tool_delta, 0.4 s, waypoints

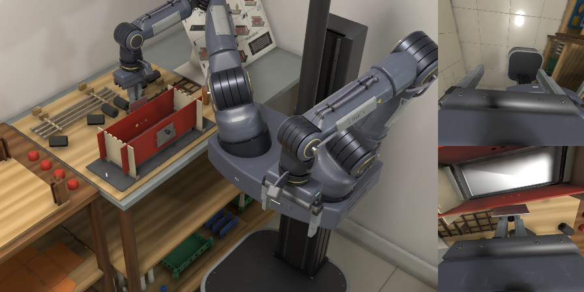R -245 1027 1436, 1 100 0, -70 0 -71, 13. L 168 903 833, 0 100 0, -77 0 64, 110. Base. Camera 1178, 1 64 76, 100 -2 0

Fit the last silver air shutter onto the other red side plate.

R507505506500500491487 L500500500
